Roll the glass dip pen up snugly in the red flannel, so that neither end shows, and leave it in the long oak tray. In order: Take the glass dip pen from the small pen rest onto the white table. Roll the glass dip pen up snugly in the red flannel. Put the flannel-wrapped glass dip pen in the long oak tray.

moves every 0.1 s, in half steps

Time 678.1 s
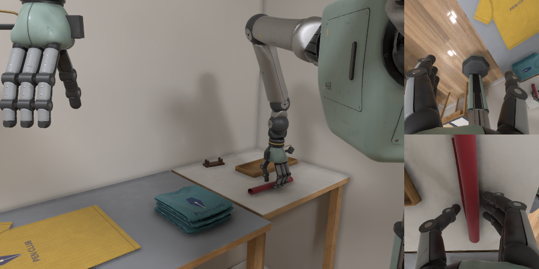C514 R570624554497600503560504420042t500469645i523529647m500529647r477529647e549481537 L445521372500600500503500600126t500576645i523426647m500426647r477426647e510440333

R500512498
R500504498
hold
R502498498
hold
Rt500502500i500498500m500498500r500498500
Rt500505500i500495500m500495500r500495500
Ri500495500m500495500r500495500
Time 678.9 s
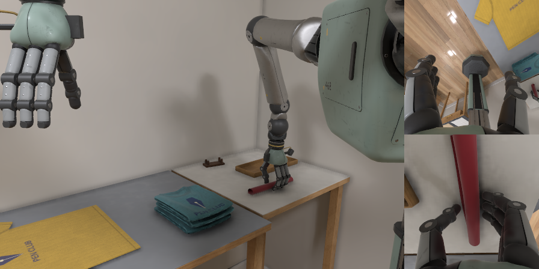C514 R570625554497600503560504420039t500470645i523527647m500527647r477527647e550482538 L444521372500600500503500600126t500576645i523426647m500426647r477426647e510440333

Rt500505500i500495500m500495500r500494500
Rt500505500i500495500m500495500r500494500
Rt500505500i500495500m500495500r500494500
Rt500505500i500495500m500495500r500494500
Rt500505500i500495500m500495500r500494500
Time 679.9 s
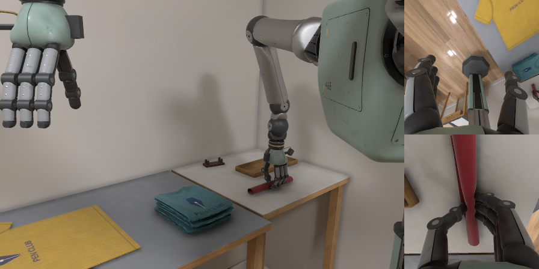C514 R570625554497600503560504420012t500483645i523513647m500513647r477512647e550482538 L444521372500600500503500600126t500576645i523426647m500426647r477426647e510440333

Rt500504499
Rt500505498i500496499m500497499r500496499
Rt500507497i500495498m500496498r500494498
hold
Rm500497499
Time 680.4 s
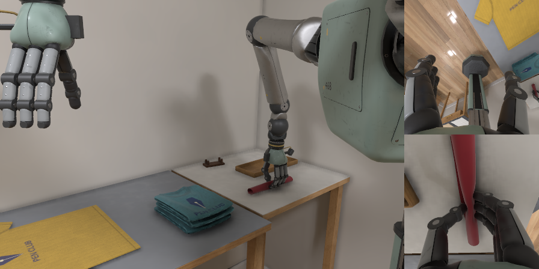C514 R570625554497600503560504420011t500482646i523511647m500511647r477511647e550482538 L444521372500600500503500600126t500576645i523426647m500426647r477426647e510440333

hold
hold
R502496498
R502492498
R500482500
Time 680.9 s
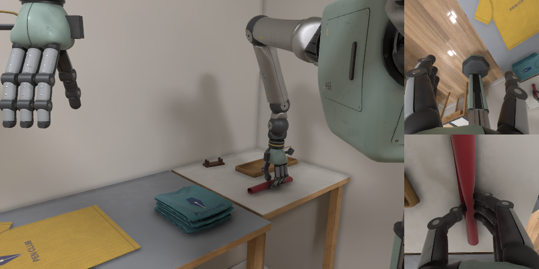C514 R570624554497600503560504420009t500484645i523511647m500511647r477510647e549482537 L444521372500600500503500600126t500576645i523426647m500426647r477426647e510440333

R500472500i500497499
R500458502
R499450510
R500456528502500500500t500501500
R504468549m500499500
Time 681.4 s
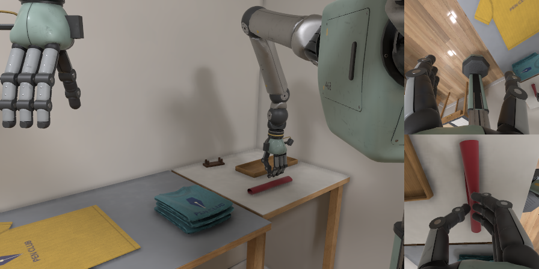C514 R569614557497600504560505420002t500489643i523508646m500509646r477507646e545475534 L444521372500600500503500600126t500576645i523426647m500426647r477426647e510440333

R509482572502498502500t500499502i500502501m500501501r500503501
R511492588504498503500t500499501i500501500m500500501r500502501e534512519
R514496591504498503500t500501500i500499500m500498500r500501500e538520521
R512494592503498504500t500500501i500501500m500500499r500501500e536522519
R512492590505498505500m500501500e540526519
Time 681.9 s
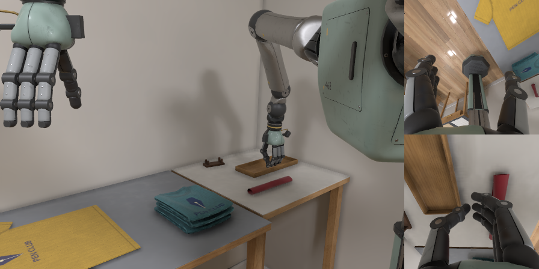C514 R572612580495600506561507421001t500489644i523508646m500508646r477508646e553478538 L445521372500600500503500600126t500576645i523426647m500426647r477426647e510440333

R512492592506498503500
R512494592506498503500
R512496592
R508496562504500503500
hold
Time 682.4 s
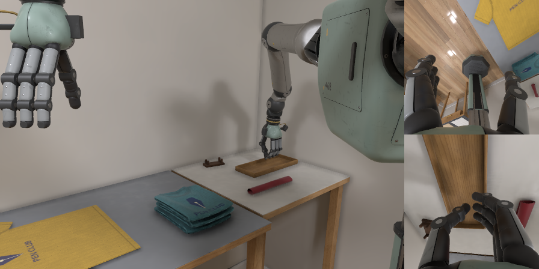C514 R574611604493599509562511422003t500488645i523510646m500509647r477509646e565487543 L445521372500600500503500600126t500576645i523426647m500426647r477426647e510440333

hold
hold
R498496484504500503500t500497500i500503500m500503500r500504500
R494496467507500507500t500494500i500507500m500507500r500507500
R489496444515500512500t500490500i500510501m500510500r500510501
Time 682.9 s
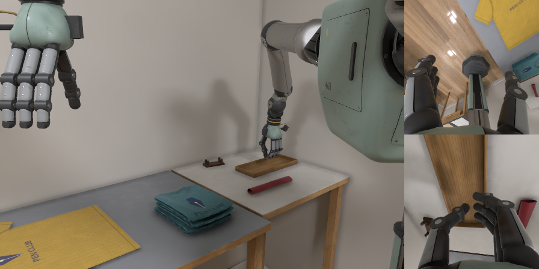C514 R573611601490599512561515422008t500486645i523512646m500512647r477512646e563485542 L444521372500600500503500600126t500576645i523426647m500426647r477426647e510440333

R484496421520498517500t500491499i500509500m500509500r500509500
R481494411522500517500t500493500m500506500
R480494407524500519500
R478494404524500519500t500498500r500502500
R480496407524500519500
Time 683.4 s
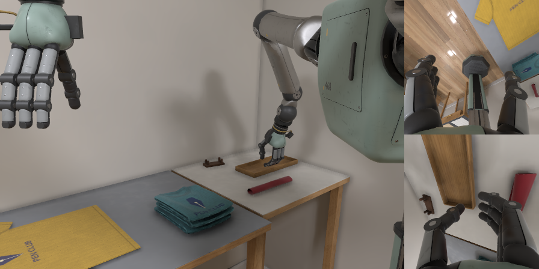C514 R567610578475592532557540428026t500477645i523521646m500521647r477521646e556477539 L444521372500600500503500600126t500576645i523426647m500426647r477426647e510440333

R481500411524498519500
R487504416524498519500
R497514429522500519500
R509522447520500517500
R513522465515500512500
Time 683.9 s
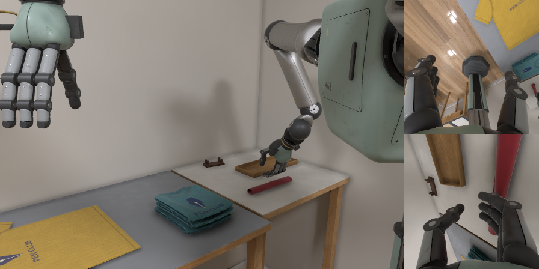C514 R564612559461578549549563439027t500477645i523521646m500521647r477521646e569487543 L444521372500600500503500600126t500576645i523426647m500426647r477426647e510440333

R513516481509498507500
R505508491
R503502494502500502500
hold
hold
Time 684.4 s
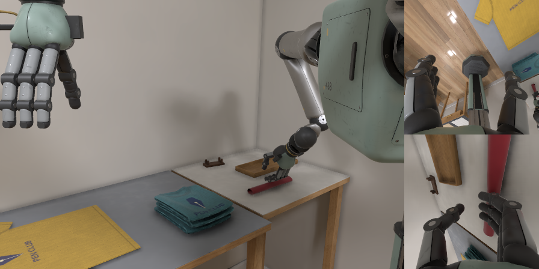C514 R566615557458574552547567442027t500477645i523521646m500521647r477521646e577494545 L444521372500600500503500600126t500576645i523426647m500426647r477426647e510441333

hold
hold
hold
hold
R504498499
hold
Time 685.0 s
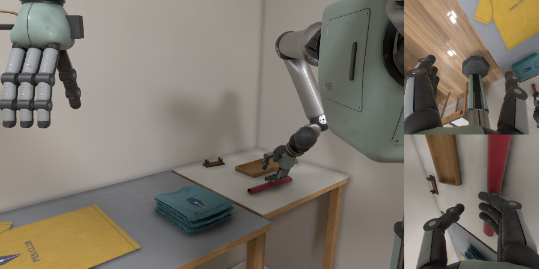C514 R566615557458574552547567442027t500477645i523521646m500521647r477521646e577494545 L444521372500600500503500600126t500576645i523426647m500426647r477426647e510440333

hold
hold
R505510493
R510522487
R507520491
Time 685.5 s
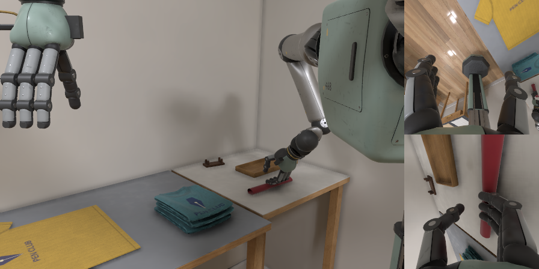C514 R567618556458574552546567442027t500477645i523521646m500521647r477522646e580496545 L444521372500600500503500600126t500576645i523426647m500426647r477426647e510440333

R503514496
R493506507
R486502516
R481500522502500502500
R481500522
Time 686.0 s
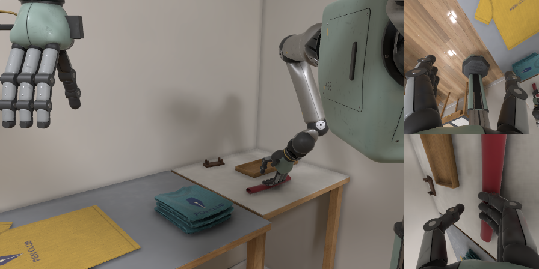C514 R564619559458574553546568443026t500477645i523521646m500521647r477521646e580497545 L444521372500600500503500600126t500576645i523426647m500426647r477426647e510441333

R483498522504500503500m500501500
R485498522506500503500
R487498519505500505500i500501501r500501501
R488498515505500505500
R493490509505500505500
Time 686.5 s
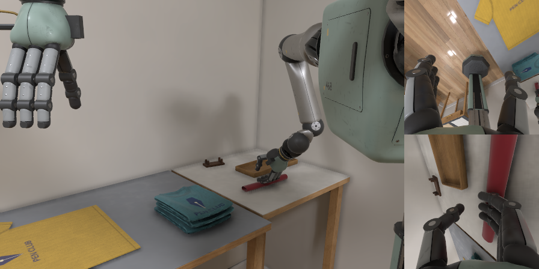C514 R560619565455570556544571445026t500477645i523521647m500521646r477521647e579497545 L445521372500600500503500600126t500576645i523426647m500426647r477426647e510440333

R498480502502500502500i500502500
R509480489496500497500i500501500
R519484476493500493500 L503498496
R521492477495500493500
R515500482496500497500i500499500
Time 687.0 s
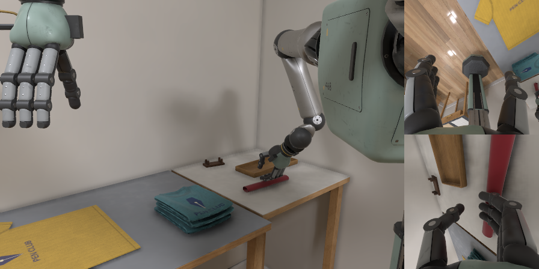C514 R563616561458574553546568443027t500477645i523522647m500522646r477522647e575493545 L444521372500600500503500600126t500576645i523426647m500426647r477426647e510440333

R509502489
R505500495498500500500
hold
R500498498
hold
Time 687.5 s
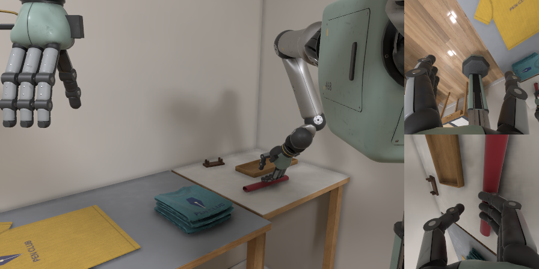C514 R563616560458574552546567442027t500477645i523521647m500522646r477522647e575493545 L444521372500600500503500600126t500576645i523426647m500426647r477426647e510440333

hold
R505504495
R507512493
R505512495
R502510498
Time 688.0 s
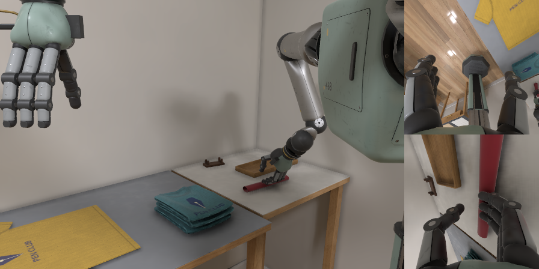C514 R564619560458574552546567442027t500477645i523521647m500522646r477522647e578495545 L445521372500600500503500600126t500576645i523426647m500426647r477426647e510440333

R493506507
R486502516
R483500522502500500500
R483500524504500503500i500501500
R483498522504500503500r500501500
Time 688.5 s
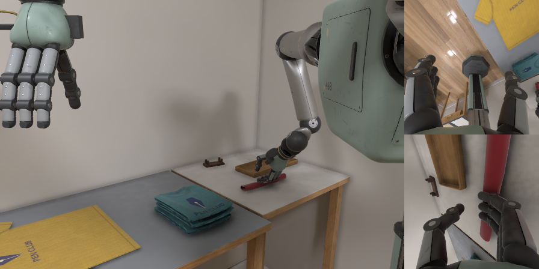C514 R560619565457573553546568443026t500477645i523520647m500521646r477521647e577494545 L444521372500600500503500600126t500576645i523426647m500426647r477426647e510440333

R483498522504500503500
R485500518505500505500
R490498515507500507500
R495488507
R500480502r500501500
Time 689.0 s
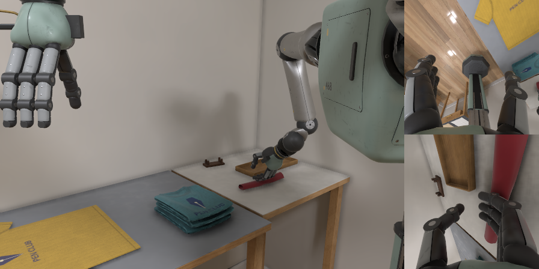C514 R556618569455570556544572446027t500477645i523521647m500521646r477521647e577495545 L445521372500600500503500600126t500576645i523426647m500426647r477426647e510440333

R509478489496500497500
R517484476493500493500
R517492476495500493500
R515500482496500497500
R511502489
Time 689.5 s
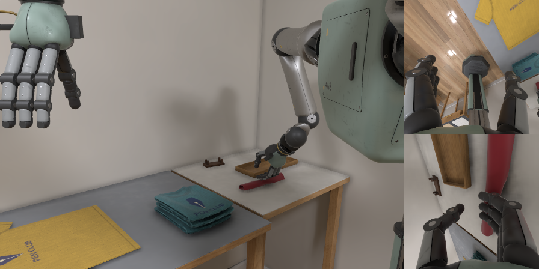C514 R559616565458574552546567443027t500477645i523522647m500522646r477522647e573491544 L444521372500600500503500600126t500576645i523426647m500426647r477426647e510440333

R507502495498500500500
hold
hold
hold
hold
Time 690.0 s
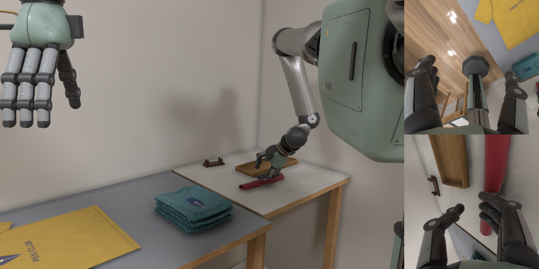C514 R560616564458574552547567442027t500477645i523522647m500522646r477522647e573491544 L444521372500600500503500600126t500576645i523426647m500426647r477426647e510440333

R503504492
R505510491
R505512493
R503510496
R493504507
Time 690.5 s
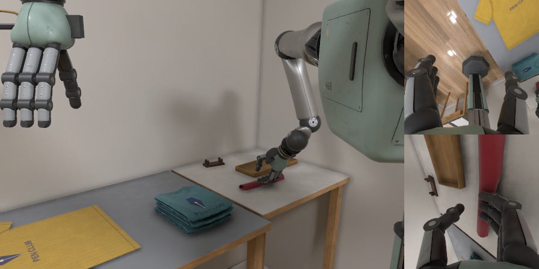C514 R560619564458574552547567442027t500477645i523522647m500522646r477522647e576493545 L445521372500600500503500600126t500576645i523426647m500426647r477426647e510440333

R486500516
R481500522502500500500
R481500522504500503500
R483498522504500503500
R485498520504500503500
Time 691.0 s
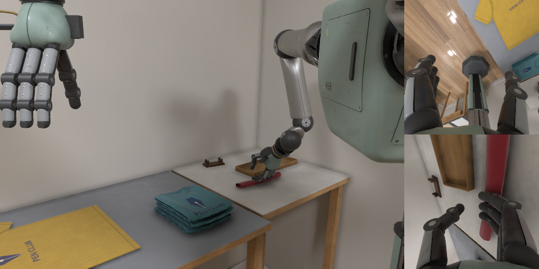C514 R555619570457572554546569444027t500477645i523521647m500521646r477521646e575493545 L444521372500600500503500600126t500576645i523426647m500426647r477426647e510440333

R485498518505500505500
R490496515507502505500
R495488509
R500480500
R510480487496500497500
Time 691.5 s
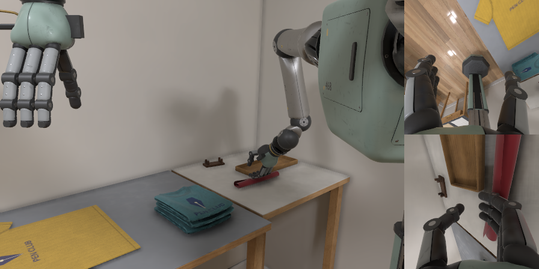C514 R553617573456570556544571446027t500477645i523521647m500521646r477521647e574492544 L444521372500600500503500600126t500576645i523426647m500426647r477426647e510440333

R519484476493500495500
R520492474493500495500
R516502482494500497500
R509504489
hold
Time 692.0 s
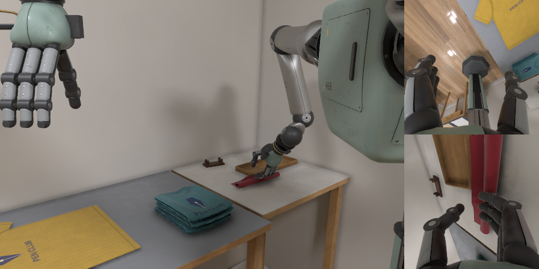C514 R556616568458574552546567442027t500477645i523522647m500522646r477522647e572489544 L445521372500600500503500600126t500576645i523426647m500426647r477426647e510440333

R503498496
hold
hold
hold
R495504491
R488510484
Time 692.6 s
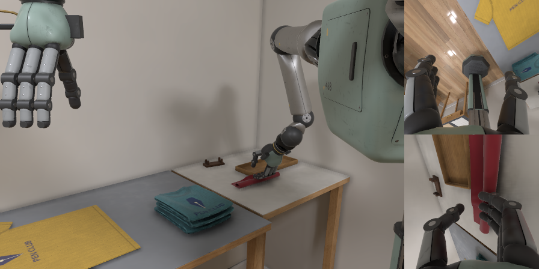C514 R556617567458574552546567442027t500477645i523522647m500522646r477522647e572490544 L444521372500600500503500600126t500576645i523426647m500426647r477426647e510440333

R488512484
R491510489500500498500
R488506502
R484502516
R481500522502500502500
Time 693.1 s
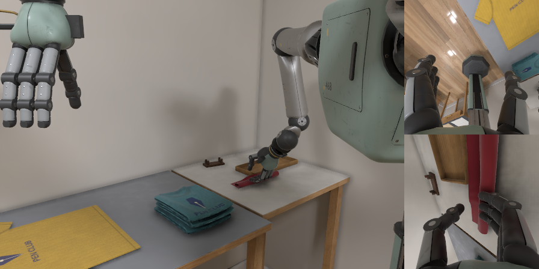C514 R552619567459574552547567442027t500477645i523521647m500522646r477522647e573491544 L445521372500600500503500600126t500576645i523426647m500426647r477426647e510440333

R481498522504500503500
R483498522504500503500
R485498522503500504500
R487498519505500505500
R488496515505500505500
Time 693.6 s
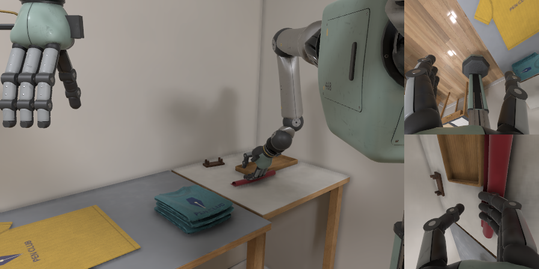C514 R547619573456571555545570445027t500477645i523521647m500521646r477521646e574491544 L444521372500600500503500600126t500576645i523426647m500426647r477426647e510440333

R493488507
R498480502
R503476494495500495500
R508478489489500491500
R509484491491500493500
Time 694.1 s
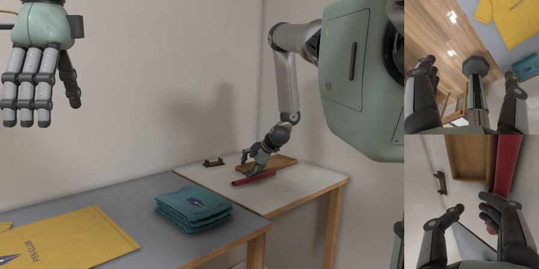C514 R547615574458574553546567443027t500477645i523522647m500522646r477522647e568485543 L444521372500600500503500600126t500576645i523426647m500426647r477426647e510440333

R507492495
hold
hold
hold
hold
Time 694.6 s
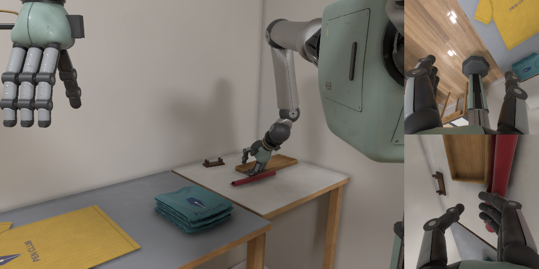C514 R547615573459575551547566441027t500477645i523522647m500522646r477522647e567484543 L445521372500600500503500600126t500576645i523426647m500426647r477426647e510440333

hold
hold
R507492495496500497500t500497500i500503500m500503500r500503500
R511488491493500493500t500493500i500507500m500507500r500507500
R513490492482500485500t500490500i500510500m500510500r500510500
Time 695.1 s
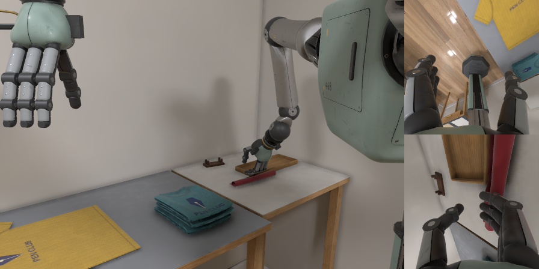C514 R548614573461577550549563440032t500474645i523524647m500524646r477524647e565482542 L445521372500600500503500600126t500576645i523426647m500426647r477426647e510440333

R515498494469502478500t500491500i500509500m500509500r500509500
R516502500463504471500
R518504502460504468500
R518506502460502468500
R518506502460502468500e485498494
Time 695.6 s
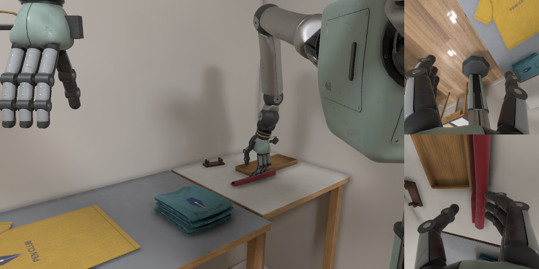C514 R553615572483596521559527424049t500466645i523533647m500533647r477533647e555473537 L444521372500600500503500600126t500576645i523426647m500426647r477426647e510440333

R514504502469502474500
R508500501480502483500
R504500499489502491500
R503498496495500495500
hold
